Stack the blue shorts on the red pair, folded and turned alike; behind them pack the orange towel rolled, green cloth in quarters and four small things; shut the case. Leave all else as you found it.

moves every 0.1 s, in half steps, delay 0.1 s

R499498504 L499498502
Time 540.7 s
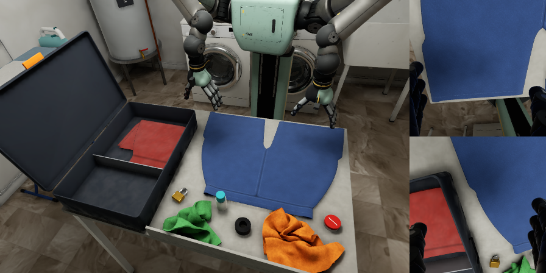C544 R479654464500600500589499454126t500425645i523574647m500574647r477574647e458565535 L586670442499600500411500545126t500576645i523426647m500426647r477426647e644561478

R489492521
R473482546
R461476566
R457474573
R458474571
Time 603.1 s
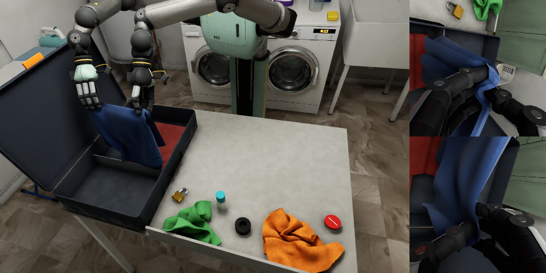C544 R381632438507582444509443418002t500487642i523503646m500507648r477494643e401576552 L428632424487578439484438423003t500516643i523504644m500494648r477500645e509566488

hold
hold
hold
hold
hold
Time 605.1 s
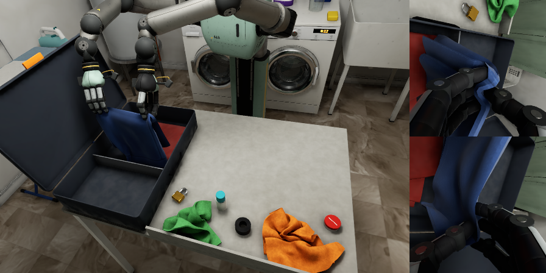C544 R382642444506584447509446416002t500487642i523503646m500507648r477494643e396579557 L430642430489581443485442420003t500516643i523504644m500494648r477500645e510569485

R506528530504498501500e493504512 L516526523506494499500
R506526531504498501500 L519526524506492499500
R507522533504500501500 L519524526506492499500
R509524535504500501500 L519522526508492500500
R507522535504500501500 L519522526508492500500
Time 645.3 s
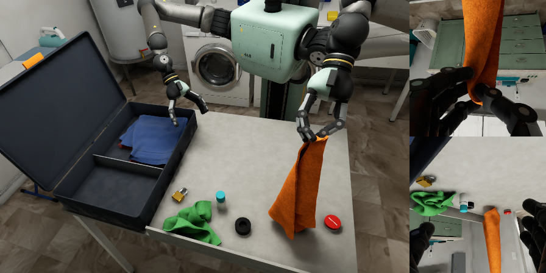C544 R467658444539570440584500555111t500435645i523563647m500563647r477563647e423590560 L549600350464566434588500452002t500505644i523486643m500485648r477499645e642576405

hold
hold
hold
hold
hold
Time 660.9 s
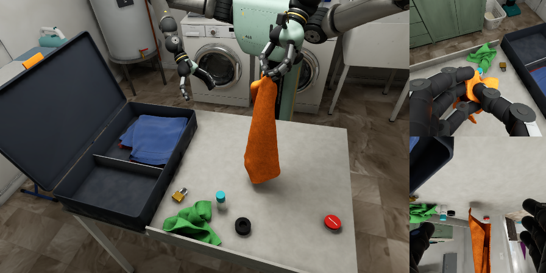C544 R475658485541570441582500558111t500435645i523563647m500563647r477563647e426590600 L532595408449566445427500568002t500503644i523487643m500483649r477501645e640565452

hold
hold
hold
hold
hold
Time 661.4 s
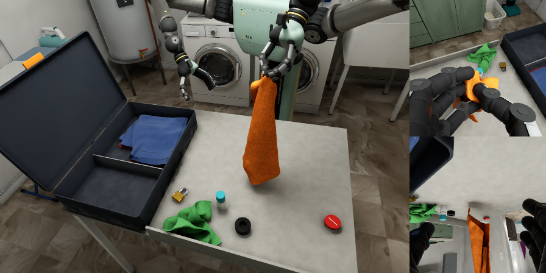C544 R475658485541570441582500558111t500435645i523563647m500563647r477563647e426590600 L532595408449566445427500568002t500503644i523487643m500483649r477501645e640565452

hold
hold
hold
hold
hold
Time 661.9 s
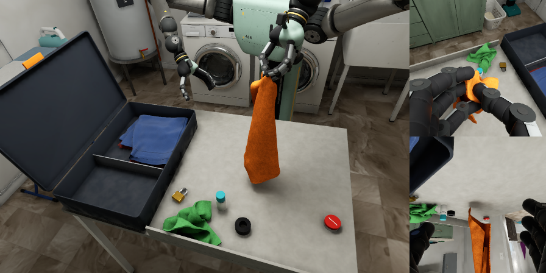C544 R475658485541570441582500558111t500435645i523563647m500563647r477563647e426590600 L532595408449566445427500568002t500503644i523487643m500483649r477501645e640565452

hold
R514494484497498497500t500503500i500497500m500497500r500498500
R529490468492498494500t500507500i500494500m500494500r500495500
R535490460492496494500t500510500i500491500m500491500r500491500
R535490460492496492500t500510500i500489500m500489500r500489500
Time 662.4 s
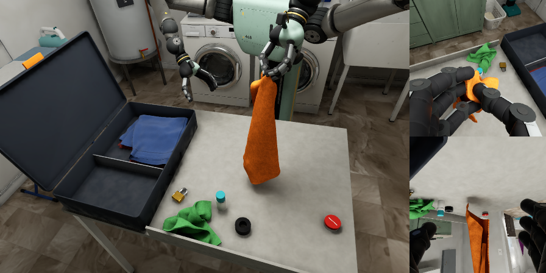C544 R478657480544567440581500559103t500439645i523559646m500559647r477560647e426590596 L532595408449566445427500568002t500503644i523487643m500483649r477501645e640565452

R535488460490496492500t500508500i500488500m500489500r500489500
R533490460490498492500t500506500i500488500m500488500r500489500 L501498504
R533490460490498492500t500506500i500488500m500488500r500489500e501504456
R534490462490496492500t500506500i500488500m500488500r500488500e503504456
R533490460492496494500t500508500i500488500m500488500r500488500
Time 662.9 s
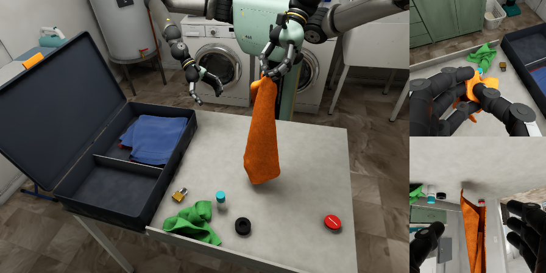C544 R488654469551558436579499562076t500449645i523542646m500542647r477543647e425592585 L532595408449566445427500568002t500503644i523487643m500483649r477501645e640566452

R533490460492496494500t500509500i500494500m500489500r500488500
R533490460490496492500t500510500i500495500m500495500r500495500
R534488462490498492500t500510500i500496500m500496500r500495500
R531488461490498492500t500510500
R533488460490496492500t500502500i500499500e507508457
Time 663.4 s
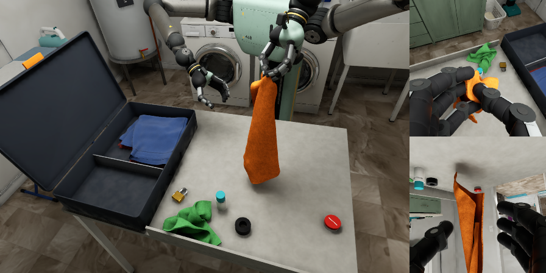C544 R497652457556549434576499564053t500461645i523532647m500531647r477532647e426594574 L532595408449566445427500568002t500503644i523487643m500483649r477501645e640566452

R534490462492496492500t500510498i500493499m500493499r500493499
R536490462492496492500t500503500i500499500m500499500r500499500
R533490460490498492500t500502500i500499500
R533490460490498494500t500501500i500502500r500503500
R533488460490496494500m500502500
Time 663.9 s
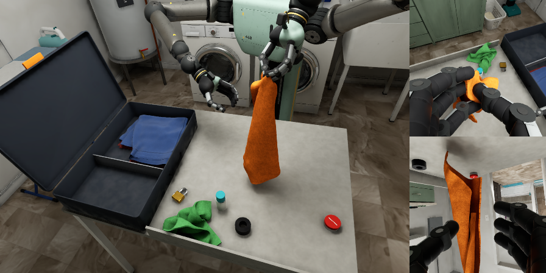C544 R506649446562540432574499567044t500467645i523528646m500529647r477528647e428598562 L532595408449566445427500568002t500503644i523487643m500483649r477501645e640566452

R534490462492496492500
R532488463492498492500
R531490461490498492500e518514458
R533490460490496492500e521516455
R535490460492496492500
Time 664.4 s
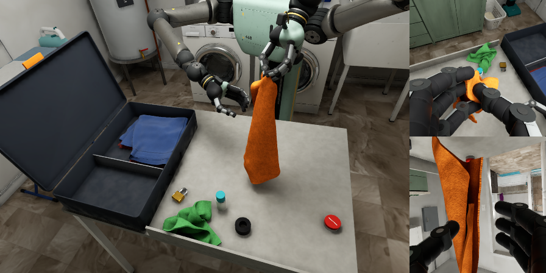C544 R515646434567530432572499570045t500468645i523530646m500530647r477530647e432603551 L533595408449566445427500568002t500503644i523487643m500483649r477501645e640566452

R533488460492498492500
R530488465490498494500
R520492480493498496500
hold
hold
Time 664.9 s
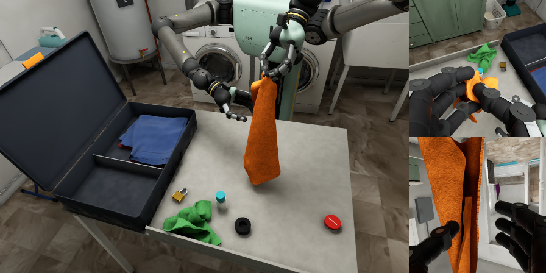C544 R522644425570522432570500572045t500468645i523530646m500530647r477530647e438608541 L533595408449566445427500568002t500503644i523487643m500483649r477501645e640566453

hold
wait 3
R497498503
hold
hold
R501498504
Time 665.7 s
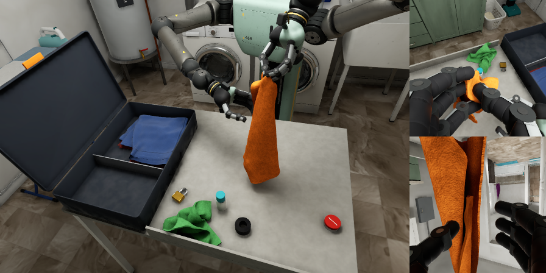C544 R522644426570522432570500571045t500468645i523530646m500530647r477530647e437608541 L533595408449566445427500568002t500503644i523487643m500483649r477501645e640566453

hold
hold
hold
R501500496t500503500i500497500m500497500r500497500
R503504487t500507500i500494500m500493500r500493500
R506504484t500510500i500490500m500490500r500490500
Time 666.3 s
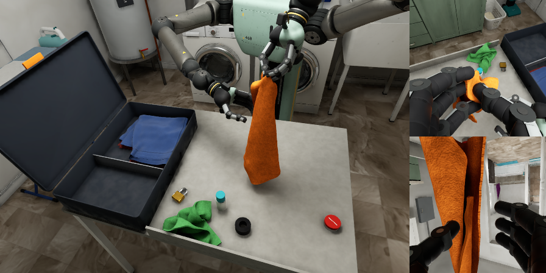C544 R522644424570522432570500571043t500469645i523528646m500529647r477529647e438608541 L533595408449566445427500568002t500503644i523487643m500483649r477501645e640566453

R508504482t500512500i500489500m500489500r500488500
R506504482t500503500i500499500m500499500r500499500
R506504482t500511497i500495499m500494499r500494499
R508504483t500501500i500498500m500498500r500498500
R508504483t500504500i500496500m500496500r500496500
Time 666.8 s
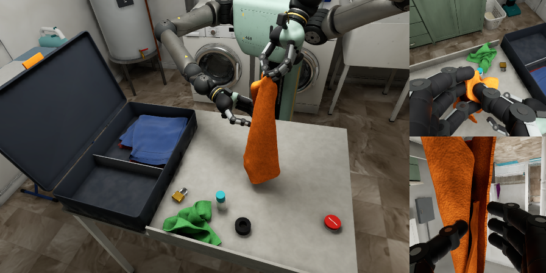C544 R524646419570522432570500572021t500481644i523519646m500519646r477519646e441610536 L533595408449566445427500568002t500503644i523487643m500483649r477501645e640566453

R509502485t500504499m500498499r500498499
R509502487t500514495i500493498m500493498r500492498
R512502489t500500501i500499500m500499500r500499500
R512502491t500503500i500498500m500498500r500498500
R511502493t500494503i500502501m500502501r500503501
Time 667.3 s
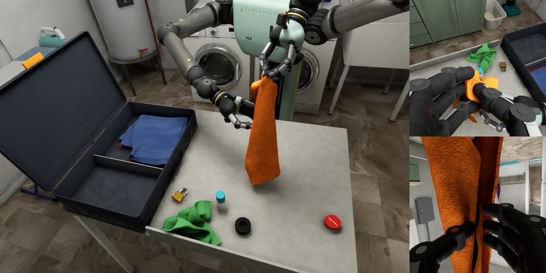C544 R526647414570522432570500572009t500487643i523514645m500514645r477513646e444612532 L533595408449566445427500568002t500503644i523487643m500483649r477501645e640566453

R511502493e512498484
R511500493r500502501
R511500495
R511502495
R507500496
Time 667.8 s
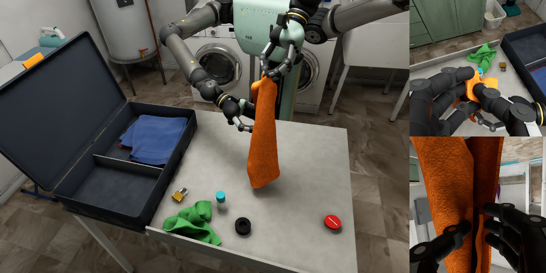C544 R530649412570522432570500572015t500483645i523515646m500515646r477516647e447612529 L533595408449566445427500568002t500503644i523487643m500483649r477501645e640566452

R504498499
hold
hold
hold
hold
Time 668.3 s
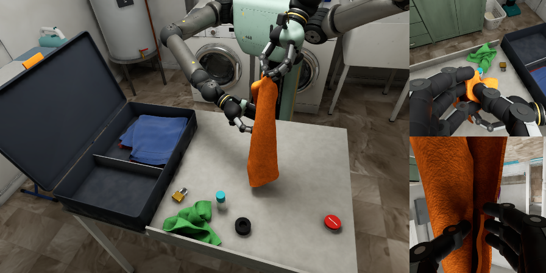C544 R530649411570522432570500571015t500483645i523515646m500515646r477516647e448612528 L533595408449566445427500568002t500503644i523487643m500483649r477501645e640566452

hold
hold
hold
hold
hold
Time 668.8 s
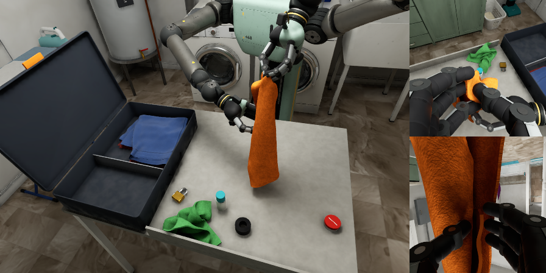C544 R530649411570522432570500571015t500483645i523515646m500515646r477516647e448612528 L533595408449566445427500568002t500503644i523487643m500483649r477501645e640566452

hold
hold
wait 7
R504498501
R510496499
R510496499
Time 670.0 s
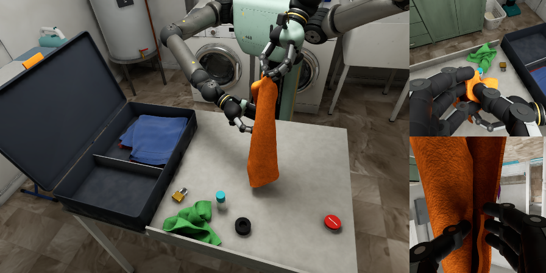C544 R531649411570522432570500571015t500483645i523515646m500515646r477516647e449612528 L533595408449566445427500568002t500503644i523487643m500483649r477501645e640566452

R508496500
hold
R501498504
hold
hold
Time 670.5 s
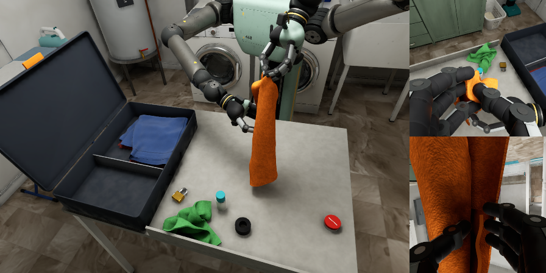C544 R533648410570522432570500571015t500483645i523515646m500515646r477516647e450612527 L533595408449566445427500568002t500503644i523487643m500483649r477501645e640566452

hold
hold
hold
hold
R501498504t500501500r500499500
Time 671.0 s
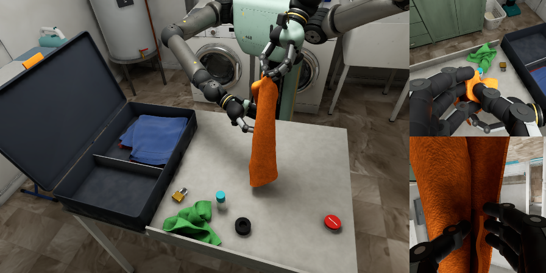C544 R533648410570522432570500571015t500483645i523515646m500515646r477516647e449612527 L533595408449566445427500568002t500503644i523487643m500483649r477501645e640566452

Rt500504500i500497500m500497500r500496500
R503498503t500505500i500496500m500496500r500495500
Rt500505500r500495500
Rt500505500i500496500m500496500r500495500
Rt500505500i500496500m500496500r500495500
